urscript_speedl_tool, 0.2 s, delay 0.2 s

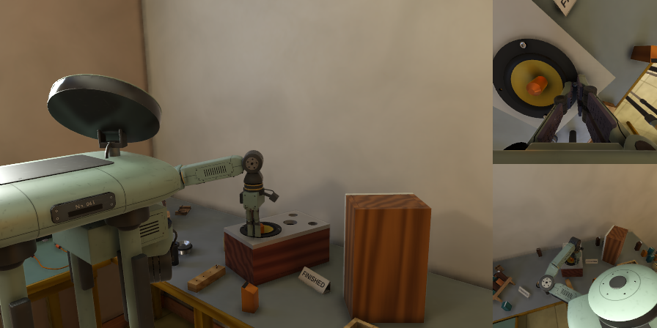R 14 529 1356, 0 100 0, -33 0 -94, 7. Base. Camera 701, -1 21 98, 100 3 0

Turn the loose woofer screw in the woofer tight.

speedl(in_tool([0.003, -0.014, 0.000, 0.02, -0.03, 2.18]), a=5)
rq_move(254)
set_base([0.000, 0.000, 0.00])
